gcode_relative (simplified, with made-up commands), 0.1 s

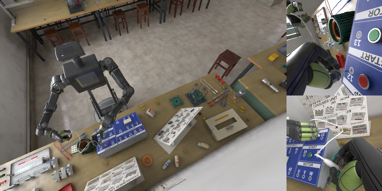R 439 -278 973, -1 87 -50, 100 4 4, 0, tips 19 35 106, 19 55 107, 7 45 63, -10 43 56, -22 42 51. L 603 -102 970, 73 -34 -59, 53 83 18, 3, tips 15 -39 124, 21 -57 125, 4 -57 125, -12 -51 122, -28 -54 109. Base. Camera 950 167 2018, -48 19 -86, 43 90 -4

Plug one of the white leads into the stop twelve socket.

T1 G91 G1 X0.0 Y0.0 Z0.0 A0.0 B0.0 C0.0 S0.3
T2 G91 G1 X0.7 Y-0.2 Z-2.3 A0.0 B0.4 C0.0 S0.0
